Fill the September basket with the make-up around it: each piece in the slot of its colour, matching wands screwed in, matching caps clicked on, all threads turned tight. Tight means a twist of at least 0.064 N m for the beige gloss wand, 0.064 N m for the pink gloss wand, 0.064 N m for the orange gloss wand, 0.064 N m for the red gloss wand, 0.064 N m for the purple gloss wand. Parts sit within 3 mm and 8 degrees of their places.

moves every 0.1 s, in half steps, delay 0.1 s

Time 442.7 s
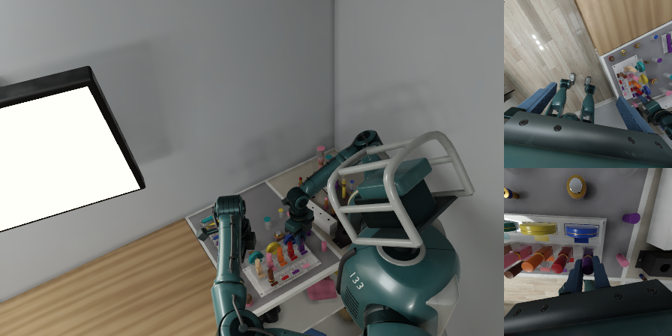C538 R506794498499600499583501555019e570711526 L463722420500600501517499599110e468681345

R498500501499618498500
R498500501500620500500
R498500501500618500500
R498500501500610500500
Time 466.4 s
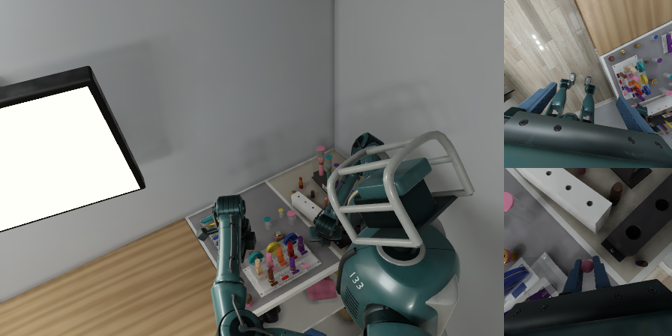C538 R529803509504590544600500491020e573708526 L463722420500600501517499599110e468681345

R516436581494544502500
R517458591494548502500
R519476603494552502500e530470489
R519488605493554504500
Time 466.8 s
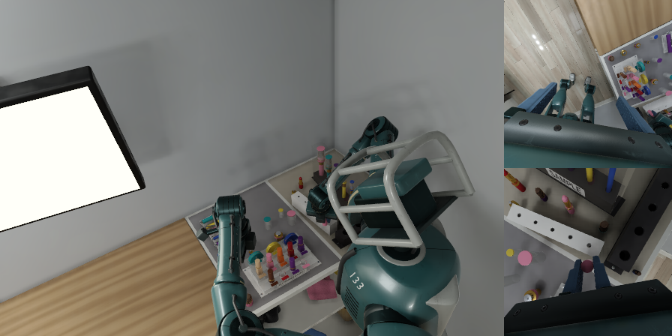C538 R533791527517591537591500459020e582696523 L464722419500600501517499599110e468681345

R518492607493556504500
R518492607495558504500
R517494604495556506500
R515500591497548505500
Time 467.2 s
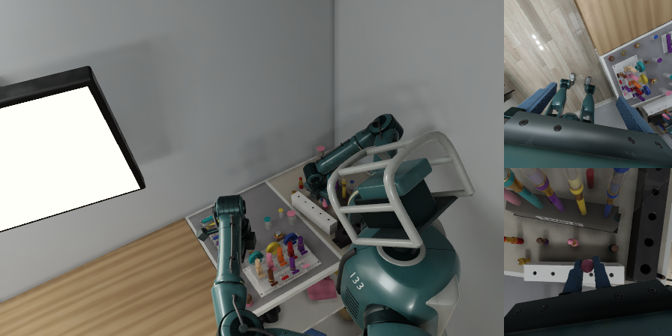C538 R537790550527593524567500426020e582696523 L463722419500600501517499599110e468681345

R511512564499532504500
R506520532499518502500
R502514512
hold
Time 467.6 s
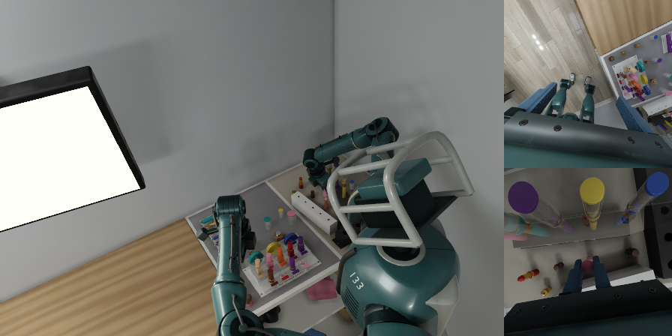C538 R540792562528595516549500413020e580699524 L463722420500600501517499599110e468681345

R500500500
hold
hold
hold
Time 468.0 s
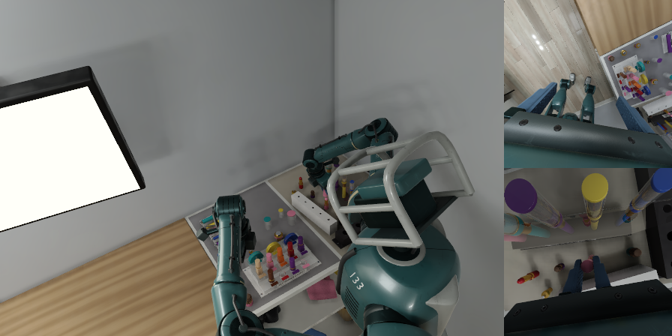C538 R540792562528595516550500413020e580699524 L463722420500600501517499599110e468681345

hold
R506504498499500502500
R510508497496500507500
R510508499495500510500
R504508501493500511500
R502512501494500508500
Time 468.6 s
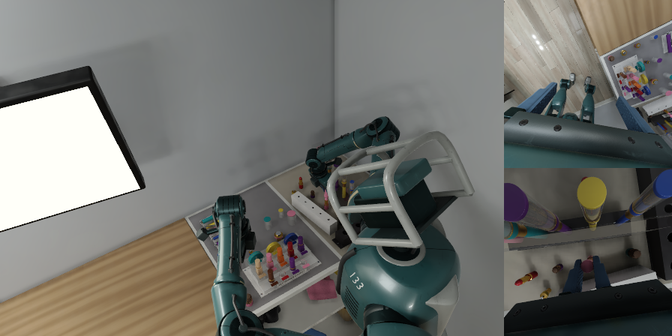C538 R541794561523596513550500413020e581698524 L464722420500600501517499599110e468681345

R501516502
R500516500
R499512498
R500508500
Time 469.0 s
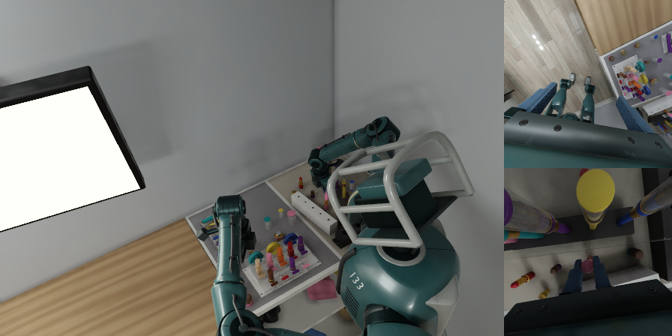C538 R541797562521597512550500413020e581698524 L463722420500600501517499599110e468681345

R499506498502500499500
R497502497504500493500
R493500496508500485500
R493500496511500482500
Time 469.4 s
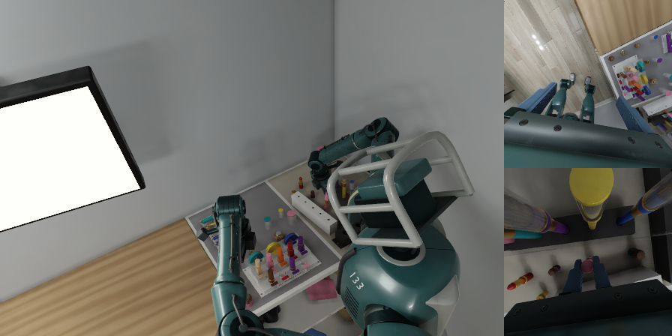C538 R541798561524596513550500413020e579700524 L464722419500600501517499599110e468681345

R495502497513500481500
R498504499513500479500
R499506498511500480500
R500504500507500488500
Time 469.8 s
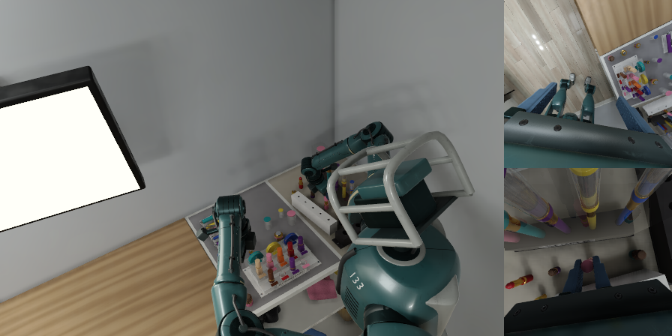C538 R540798561538590522550500413020e575705526 L464722419500600501517499599110e468681345

hold
R500500500
hold
hold
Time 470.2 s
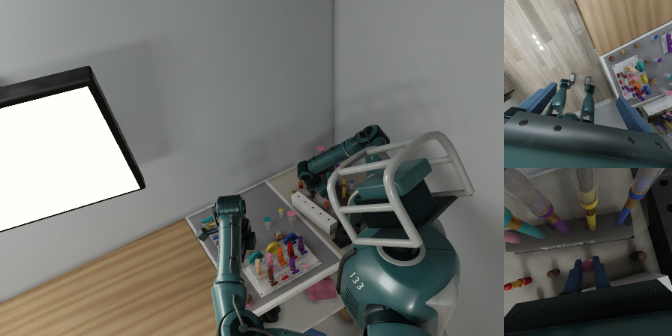C538 R540799561541588523550500413020e574706526 L463722419500600501517499599110e468681345

hold
R500512500500500500490
R502522501500500500490
R502524501500500500490
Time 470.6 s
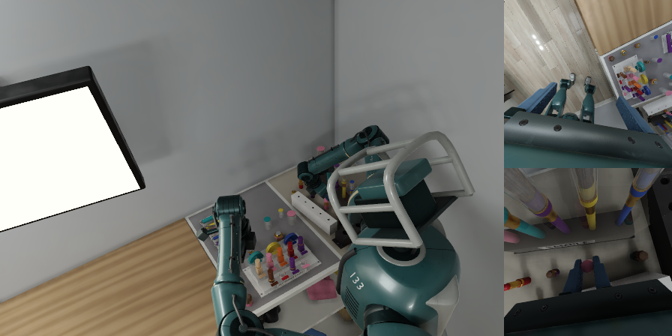C538 R540801561541588523550500413019e573707526 L463722419500600501517499599110e468681345

R500520500
R499518498
R500518500
R500526500
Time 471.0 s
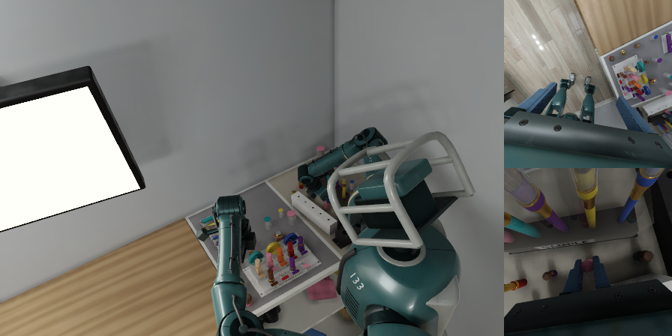C538 R540803561541588524549501413019e572709526 L464722419500600501517499599110e468681345

R500532500
R500534500
hold
hold
R499520498
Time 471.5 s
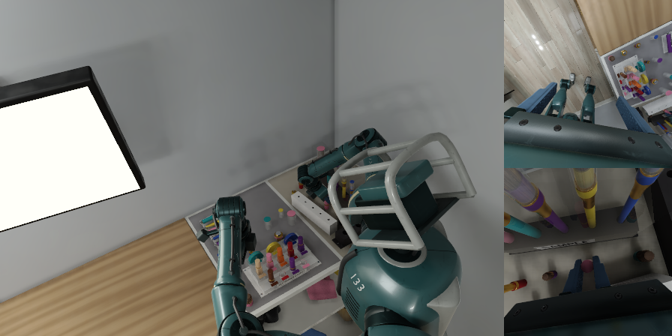C538 R540803561541588524549501413019e572710526 L464722419500600501517499599110e468681345

R499508498
R499494498
R499480498
R500478500
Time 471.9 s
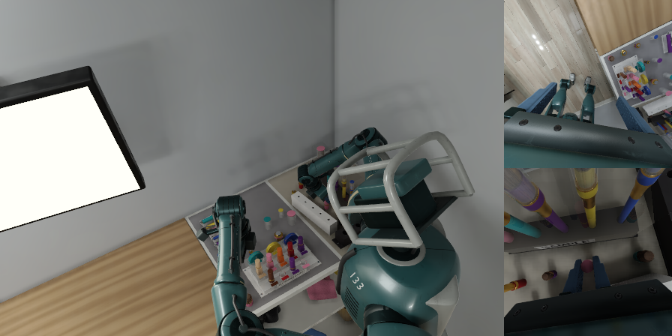C538 R540803561541588523550500413019e573708526 L463722420500600501517499599110e468681345

hold
hold
hold
hold
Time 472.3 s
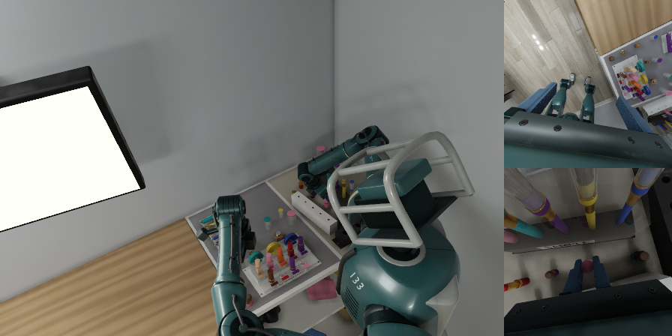C538 R540800561541588523550500413019e573707526 L463722420500600501517499599110e468681345

hold
R504482480500496500506
R510460457500490500500
R514438435500484500500
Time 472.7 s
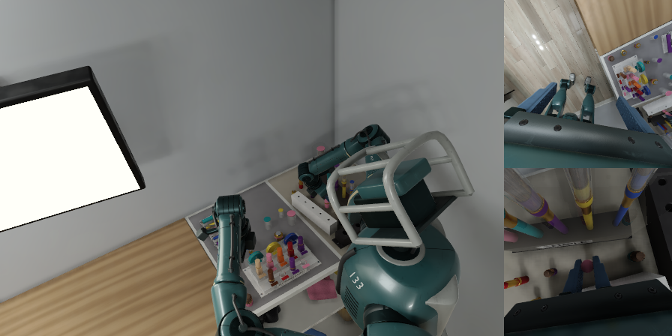C538 R541796557540588525553500415019e576703525 L463722420500600501517499599110e468681345

R513430419498480501500
R506446402498476499500e540460486
R498468392499472498500
R486486387500468500500
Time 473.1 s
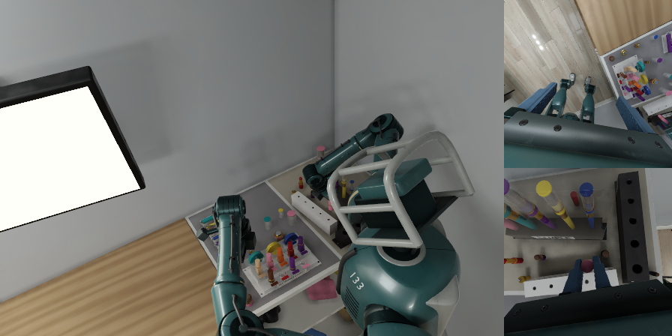C538 R542785537535588532567500426020e584694522 L464722419500600501517499599110e468681345

R475494384498466501500
R459498385498466499500
R447498389499466498500
R434498395500468500500
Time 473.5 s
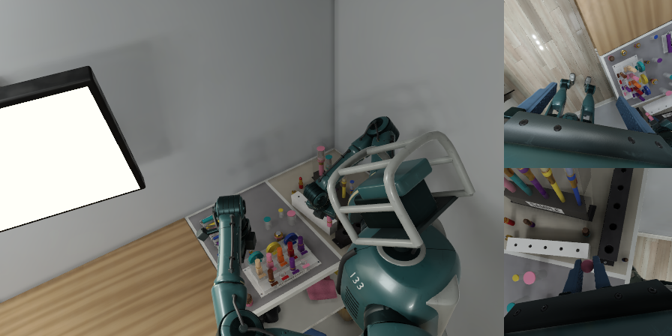C538 R533784513526589539583500445020e577702525 L464722419500600501517499599110e468681345

R425498404498468501500
R414498411498468501500
R408504419500470500500e390596483
R418522435500476500500
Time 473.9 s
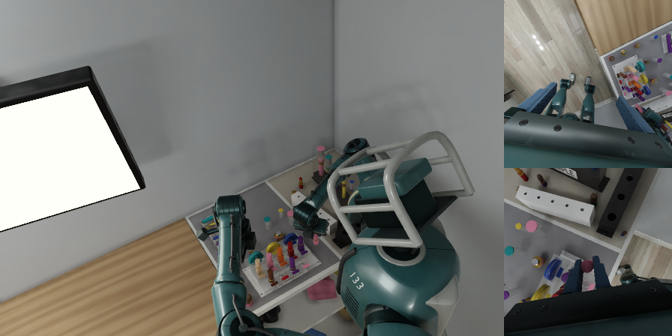C538 R515784494516589543594500465020e556723525 L464722420500600501517499599110e468681345

R435538453500480500500
R465550475
R489548493
R499532498
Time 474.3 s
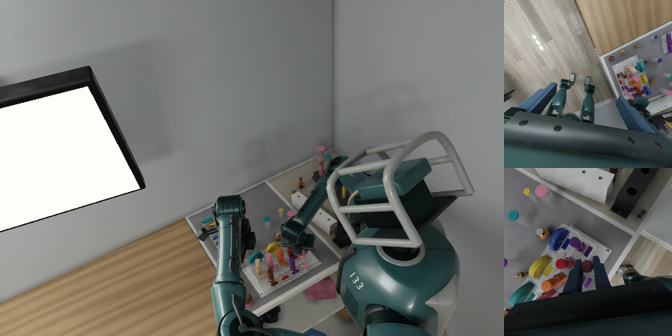C538 R506792487513589545596500473020e546732521 L463722419500600501517499599110e468680345

hold
R500502500
hold
hold
hold
